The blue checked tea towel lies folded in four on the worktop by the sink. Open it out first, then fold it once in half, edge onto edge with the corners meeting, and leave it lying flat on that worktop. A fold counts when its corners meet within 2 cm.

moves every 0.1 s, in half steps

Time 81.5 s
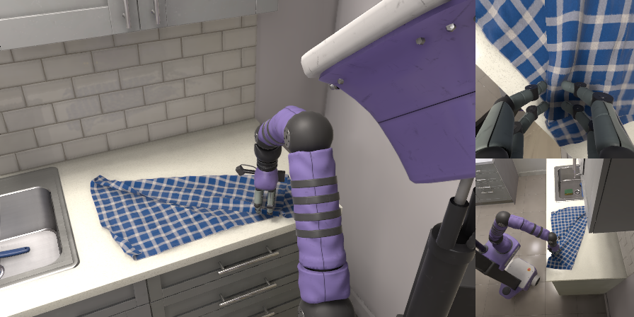C534 R516731525500600500518500598021t518482646i518518647m482518647r482482647e531625456

R482502503
hold
R498500500
Rt500502500i500497500m500497500r500503500
Rt500504500i500495500m500495500r500505500
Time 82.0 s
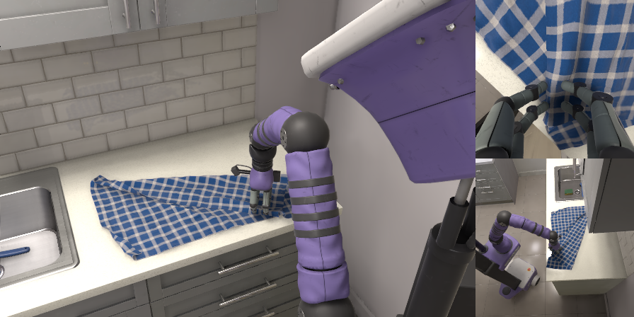C534 R514731525501600500518500598019t518482646i518517647m482517647r482483647e529625456

R500500500i500495500m500495500r500505500
Rt500504500i500495500m500495500r500505500
Rt500504500i500495500m500495500r500505500
Rt500504500i500495500m500495500r500505500
Rt500504501i500495500m500495500r500506500
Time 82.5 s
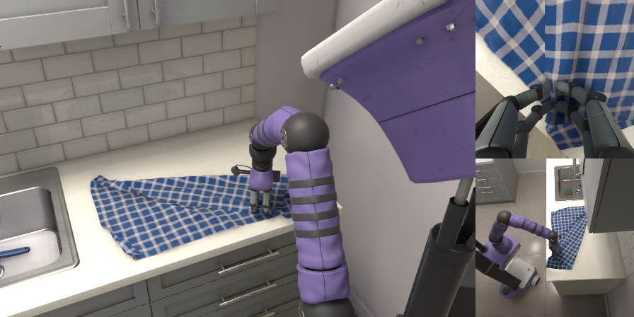C534 R514731525501600500518500598005t518489646i518510647m482510647r482490647e529625456

Rt500504501i500494500m500495500r500506500
Rt500505500i500494500m500495500r500506500
Rt500506499i500494499m500494499r500507499
Rt500507499i500493499m500492499r500508499
Rt500504499i500495498m500495498r500506498
Rt500510496i500486494m500486494r500514494
Rt500516492i500478489m500478489r500522488
Rt500519491i500474486m500474486r500526486
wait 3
R500486504502500502500
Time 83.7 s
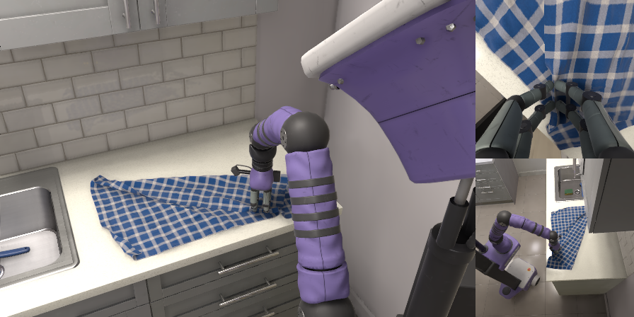C534 R514731525501600500518500598000t518492648i518508648m482508649r482493649e529625456

R500470508
R500454512
R499446516
R499446516
R498456512e508498500
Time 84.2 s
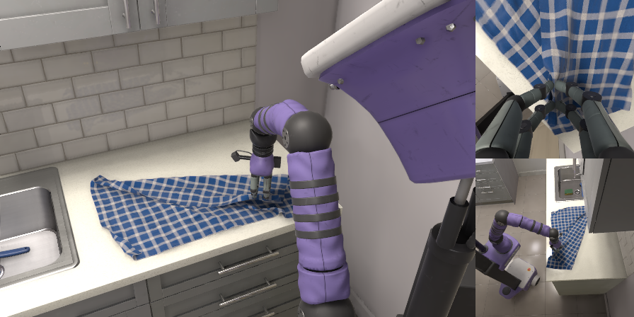C534 R514719529500600501518499598000t518492648i518508648m482508649r482493649e530623454

R500476508
hold
R500500500
hold
hold
R501484518
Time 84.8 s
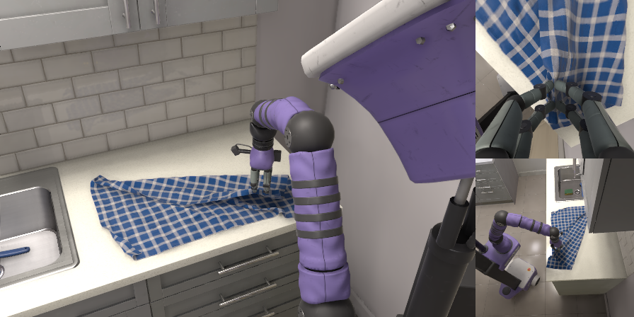C534 R514716530500600501518500598000t518492648i518508648m482508649r482493649e531623454

R501468538498498500500
R502458554502492500500
R500448564508488502500
R500438568514484501500
R503436572520482501500
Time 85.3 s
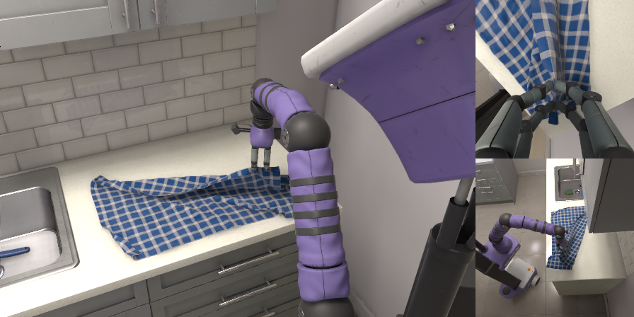C534 R514703545499600506510494599000t519492648i518508648m482508649r482493649e531628461

R503440578524482501500
R501448584524482501500t500518491
R501460592524482501500
R502474596524484499500
R502492598524484497500
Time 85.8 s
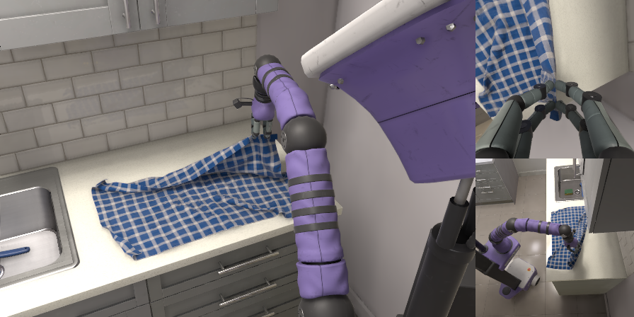C534 R514690569496596527493473596000t519492648i518508648m482508649r482493649e531637471

R502508600524482497500
R502524598526484497500
R501536592526484495500
R499548586526484495500
R499560582526484495500
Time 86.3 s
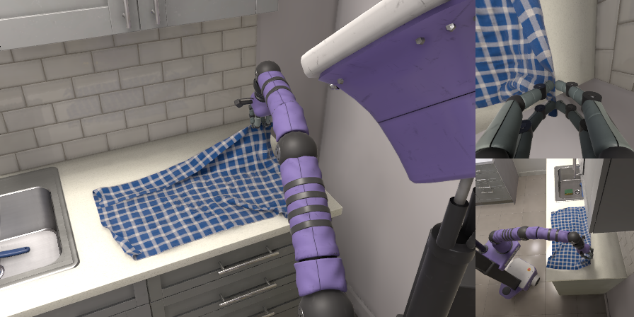C534 R514698596494588547477453585000t519492648i518508648m482508649r482494649e530656485

R501568576526484493500
R501572570526486491500
R500576560522488493500
R500578550520490493500
R501572540516494495500
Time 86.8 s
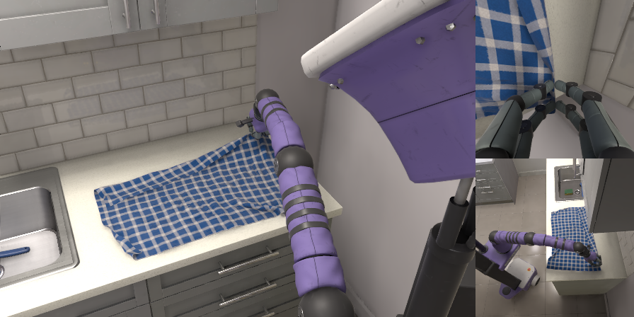C534 R514718614492577563463439570000t519492648i518508648m482508648r482494648e531671492

R501560528510498500500
R501544518506500502500
R500532512504500500500r500524486
R500518506t500511493i500482490m500483490r500516490
Rt500500497i500497496m500498496r500501496
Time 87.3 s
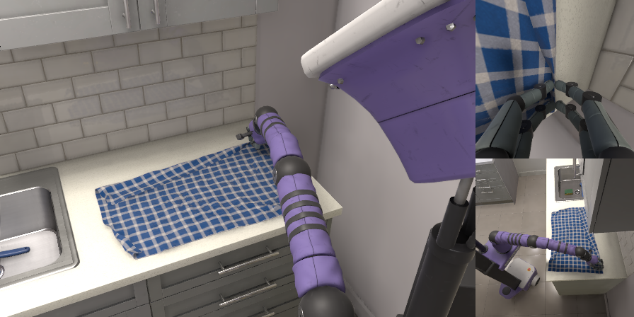C534 R514730619492574567462435566000t519492648i518508648m482508648r482494648e530679495

Rt500492498i500508498m500508498r500490498
Rt500491499i500510499m500510499r500489499
Ri500511500m500510500r500488500
Rt500497501i500505501m500505501r500495501
hold
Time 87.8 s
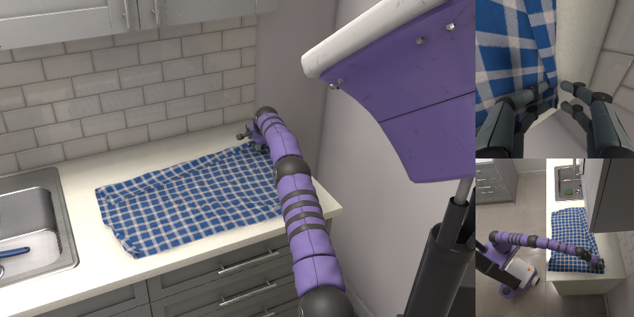C534 R514730619492574567462435566019t519483647i518517647m482518647r482482647e530679495

hold
Rm500499500
hold
hold
Rt500497500i500503500m500503500r500497500
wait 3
R502488498
R502468494
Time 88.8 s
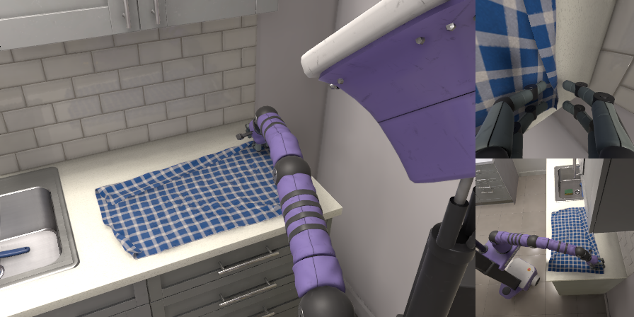C534 R515729619492574567462435566024t519480647i518520647m482520647r482480647e531678495

R505446480496500500500
R513434460488500500500
R520436437482500499500
R525448419478500497500
R527462407476500495500
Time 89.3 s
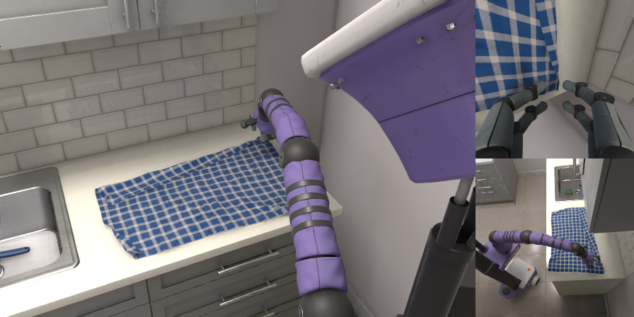C534 R519714606493581558461444573024t519480647i518520647m482520647r482480647e534658487

R528474403476500495500e522416447
R530484401476500495500e524426449
R530490401476500497500
R528496401476502497500
R528500399474500497500
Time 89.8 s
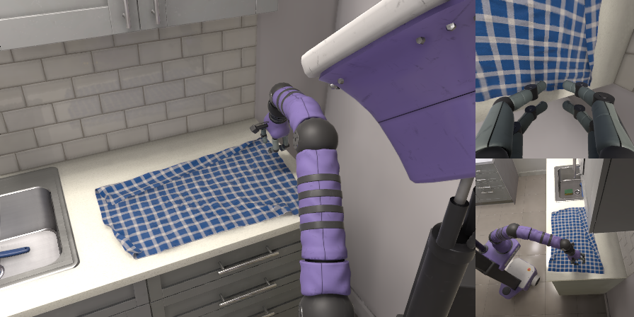C534 R527710578497592540460462584024t519480647i518520647m482520647r482480647e539637472

R530504401474500497500
R531508405472500497500
R529508411470500497500
R525508419468500497500
R521506431468500499500
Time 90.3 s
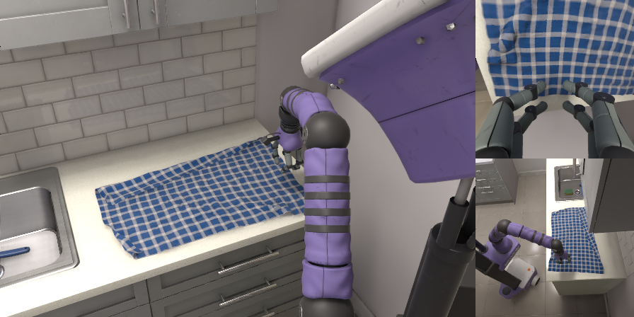C534 R535711551499599514459487590024t519480647i518520647m482520647r482480647e542629462

R518504445474500499500
R513504464482500499500
R505502484
hold
R500500500498500500500
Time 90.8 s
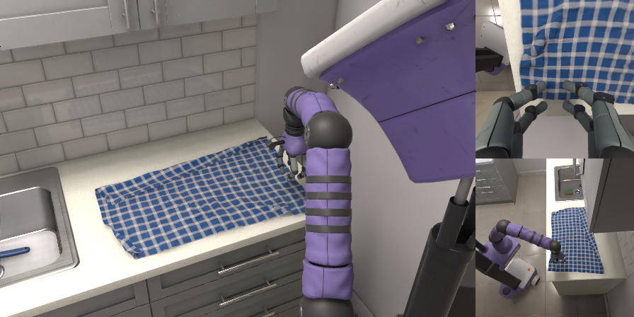C534 R537712543500600501459499591024t519480647i518520647m482520647r482480647e543628462

R500500500
hold
R488500494t500497500i500503500m500503500r500497500
R467500481
R445500468
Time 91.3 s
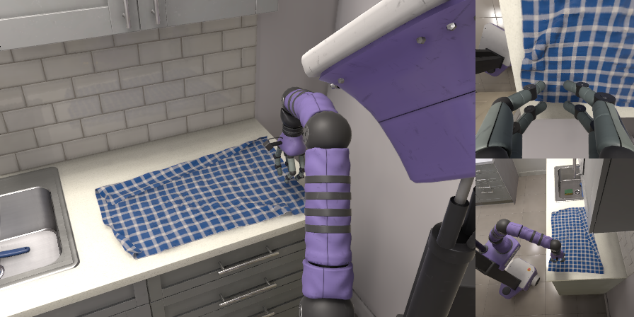C534 R534712541500600500459500591028t519478647i518522647m482522647r482478647e541627461

R424500457
R414500451
R410500449
R410500449
R410502447e477488475
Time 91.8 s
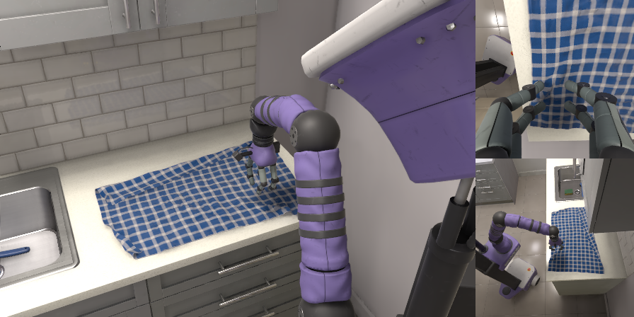C534 R511713528500600500459500591030t519477647i518523647m482523647r482477647e533622452

R410500447
R410500449
R408500449
R410502447
R412502447
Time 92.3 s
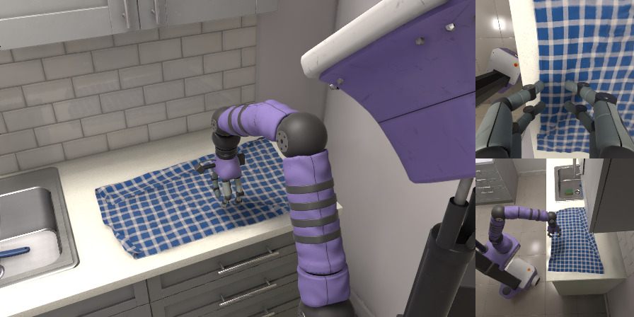C534 R486713513500600500459500591030t519477647i518523647m482523647r482477647e525620446

R410500449
R408502449
R410504449
R410510447
R412516449
